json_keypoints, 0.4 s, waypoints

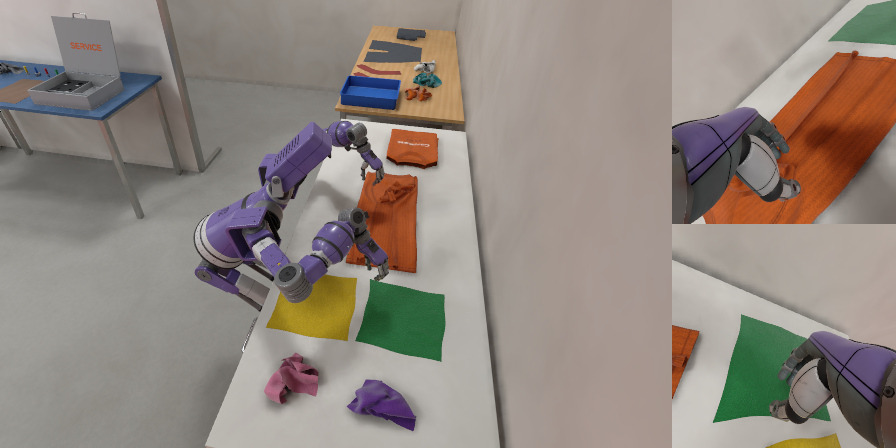R 534 -235 923, 0 0 -100, 87 -50 0, 30, tips 15 24 124, 21 69 125, 4 70 125, -12 70 121. L 471 293 942, -9 -1 -100, -93 35 8, 40, tips 15 -19 125, 21 -74 125, 4 -74 126, -12 -75 122. Base. Camera 514 -1187 1956, -10 75 -66, 99 14 2
{"right": {"points": [534.4, -235.1, 1042.8, 512.3, -222.7, 922.8, 555.9, -247.7, 922.7], "thumb": [14.8, 24.2, 124.2], "index": [20.7, 69.3, 125.2], "middle": [3.7, 69.8, 125.1], "ring": [-12.4, 69.6, 121.5]}, "left": {"points": [481.8, 294.0, 1061.5, 442.6, 303.0, 944.5, 498.6, 282.3, 939.5], "thumb": [15.1, -19.4, 124.5], "index": [21.0, -74.1, 125.2], "middle": [4.1, -74.4, 125.6], "ring": [-12.5, -74.8, 121.8]}, "base": [0.0, 0.0, 0.000]}

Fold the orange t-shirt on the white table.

{"right": {"points": [534.6, -235.2, 1042.7, 512.5, -222.7, 922.7, 555.9, -247.7, 922.6], "thumb": [14.7, 23.6, 124.3], "index": [20.7, 69.8, 125.3], "middle": [3.7, 70.1, 125.3], "ring": [-12.4, 69.7, 121.4]}, "left": {"points": [606.7, 388.7, 1037.5, 560.3, 393.6, 922.9, 619.3, 385.5, 914.5], "thumb": [15.2, -19.2, 124.5], "index": [21.0, -74.2, 125.2], "middle": [4.1, -74.5, 125.6], "ring": [-12.4, -74.9, 121.8]}}
